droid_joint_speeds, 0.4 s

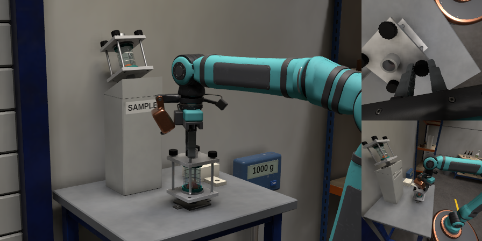R joints -29 -17 108 0 89 -55, 428 203 173, 0 0 -100, -99 11 0, 24. Camera -888 584 529, 95 -25 -19, -26 -97 1

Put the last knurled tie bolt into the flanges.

[0.00, 0.00, 0.02, 0.00, -0.02, 0.00, 1.00]
